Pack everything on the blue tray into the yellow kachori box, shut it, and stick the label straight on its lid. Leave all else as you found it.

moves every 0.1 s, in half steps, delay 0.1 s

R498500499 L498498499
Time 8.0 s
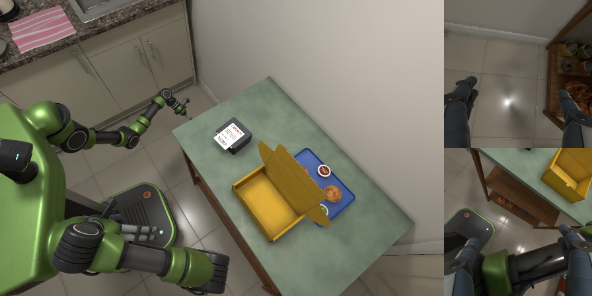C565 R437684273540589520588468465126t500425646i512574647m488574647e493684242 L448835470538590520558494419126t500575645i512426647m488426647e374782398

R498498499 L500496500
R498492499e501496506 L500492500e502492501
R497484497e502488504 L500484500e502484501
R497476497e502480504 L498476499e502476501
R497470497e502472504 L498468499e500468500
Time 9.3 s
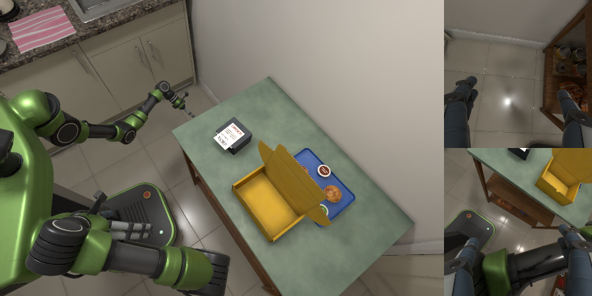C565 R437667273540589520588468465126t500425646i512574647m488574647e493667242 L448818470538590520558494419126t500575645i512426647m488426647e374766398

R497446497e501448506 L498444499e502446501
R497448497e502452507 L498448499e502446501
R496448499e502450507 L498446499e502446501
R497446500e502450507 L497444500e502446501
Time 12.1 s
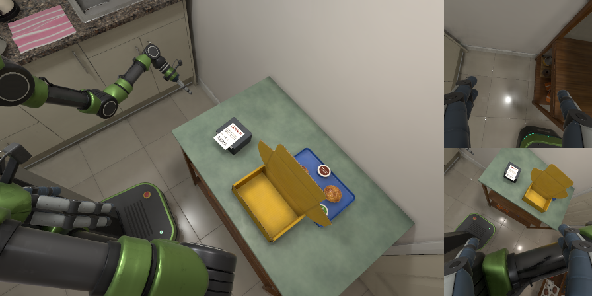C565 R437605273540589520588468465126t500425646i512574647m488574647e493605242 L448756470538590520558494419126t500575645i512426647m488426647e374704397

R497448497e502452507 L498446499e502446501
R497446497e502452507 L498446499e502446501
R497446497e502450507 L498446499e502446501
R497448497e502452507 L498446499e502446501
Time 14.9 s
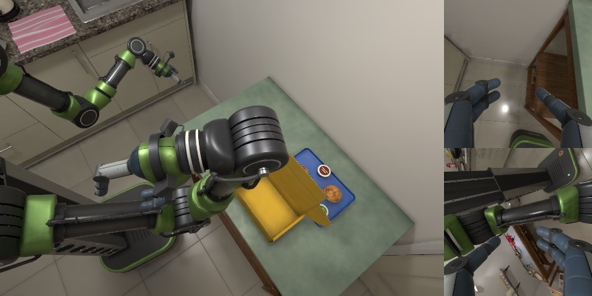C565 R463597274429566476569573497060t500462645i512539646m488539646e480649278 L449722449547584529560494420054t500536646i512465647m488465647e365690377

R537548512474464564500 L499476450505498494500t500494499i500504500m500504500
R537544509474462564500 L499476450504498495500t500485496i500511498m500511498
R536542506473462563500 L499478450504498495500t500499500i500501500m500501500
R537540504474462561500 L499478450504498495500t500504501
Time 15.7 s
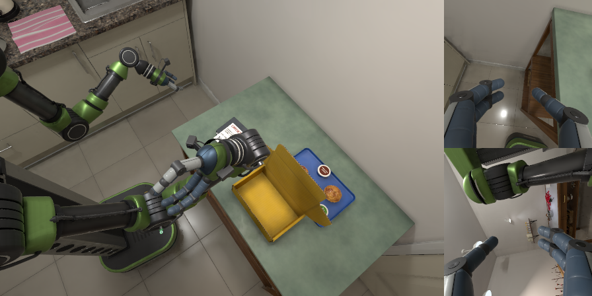C565 R477609275427493432504599485065t500458645i512540647m488540647e453675282 L449715433550579534561496421045t500532645i512469647m488469647e357693364

R556530494474460561500 L501484447505500497500
R560530492475460562500 L501484447505500497500
R563530492475458562500 L501486447
R567530493475458562500 L501488447503500497500
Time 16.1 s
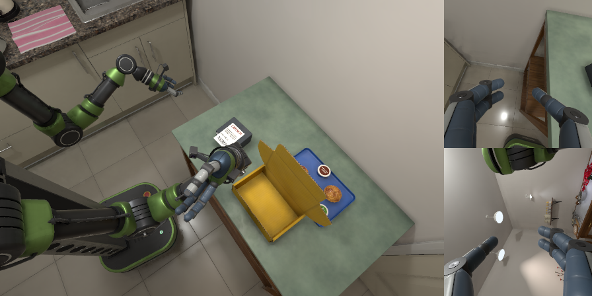C565 R487614274452460422475591468065t500458645i512540647m488540647e439684278 L450713424551577537561497421045t500532645i512469647m488469647e352693359

R570532492475458562500 L501488447503500497500
R572534494477458561500 L500490446504502498500
R572534494478458562500 L500490446504502498500
R571534495478456562500 L501490447504502498500
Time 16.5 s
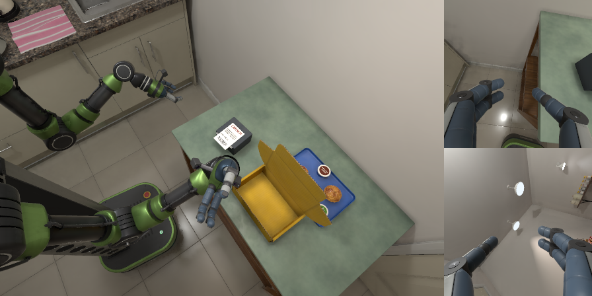C565 R500618273490438422455573448065t500458645i512540647m488540647e425690272 L450711416552576538561498421045t500532645i512469647m488469647e348693355

R567536497480456563500 L501492447504502498500
R562538499480454563500 L501492447503504500500
R558540501481456562500 L500492446503504500500
R553542504483456563500 L500490446501506498500
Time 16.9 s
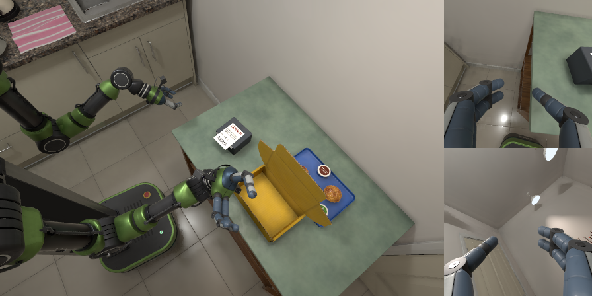C565 R513625273532433433449547428065t500458645i512540647m488540647e412693264 L451709407553575539560499420045t500532645i512469647m488469647e343693352

R548544508484456564500 L499492448501506498500
R541548510484456564500 L499490448501506498500
R534552512486456566500 L499492448501506498500
R527558514489456565500 L499492448503506500500
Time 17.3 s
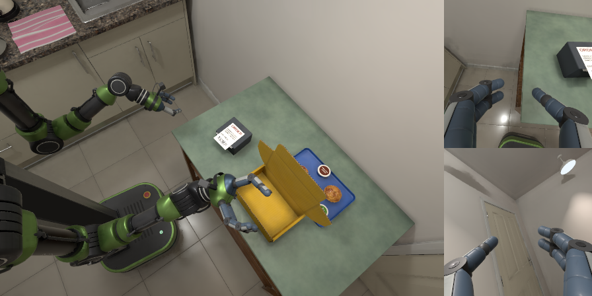C565 R523633275569446452456522413065t500458645i512540647m488540647e400693259 L451708398555574538557500418045t500532645i512469647m488469647e339692351

R519566518490456567500 L499490448500506500500
R512574520490458567500 L496490448500506500500
R507582521492458568500 L494488447500508500500
R501586521492460568500 L493488448
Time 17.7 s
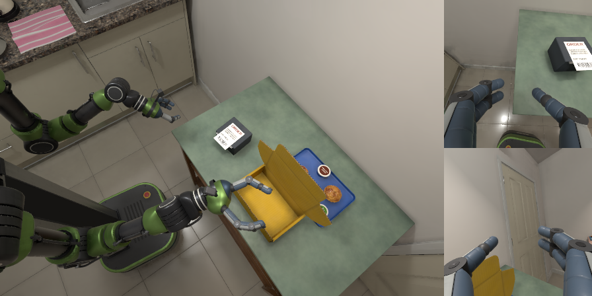C565 R527645279594476475475503403065t500458645i512540647m488540647e393693258 L451707389556574537555500416045t500532645i512469647m488469647e335692351

R495590522493460569500 L494488449500508500500
R489592520495458567500 L494488449
R483594517495458567500 L493488451500508500500
R476592514495458567500 L492486455
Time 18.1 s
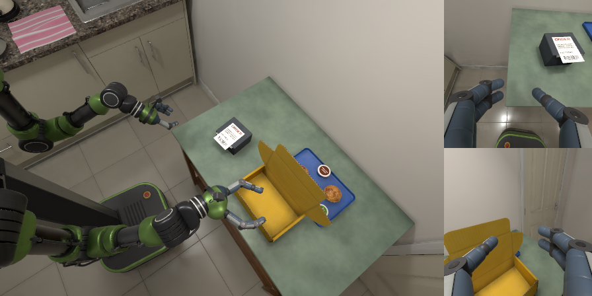C565 R527659283600508495496494400065t500458645i512540647m488540647e395693259 L451705382557574535552501414045t500532645i512469647m488469647e332691351

R470586509495458567500 L493486458498506499500
R460578499493456566500 L490488461498506499500
R453570488491456565500 L490488461498506499500
R449558477490458561500 L490486461500506500500
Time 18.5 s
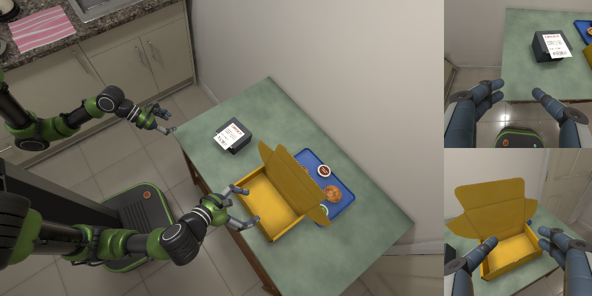C565 R521677285585549520526495404065t500458645i512540647m488540647e404693260 L449703374559574533548500412045t500532645i512469647m488469647e329690353

R451544471489462552500 L490488464499506502500
R465526477492474535500 L493490474
R480512487495486519500
hold
